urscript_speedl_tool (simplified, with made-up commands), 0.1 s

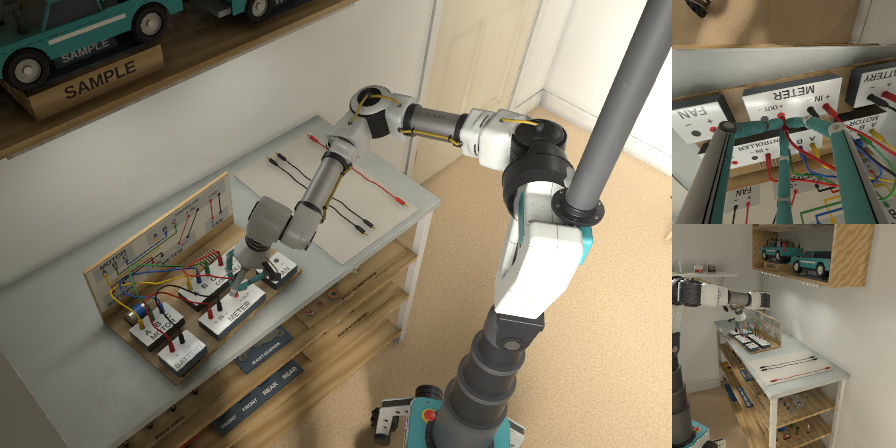R -189 1228 914, -31 95 8, -93 -29 -23, 7, tips 0 -8 199, 8 5 199, -10 6 199. Base. Camera 2107, 3 73 68, 100 -4 0

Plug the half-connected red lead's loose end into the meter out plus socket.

speedl(in_tool([-0.010, 0.003, 0.003, 0.44, 0.29, 0.01]), a=5)
rq_move(241)
set_thumb([0.000, 0.021, -0.010])
set_index([-0.012, -0.012, -0.012])
set_middle([0.011, -0.011, -0.011])
set_base([0.000, 0.000, 0.00])
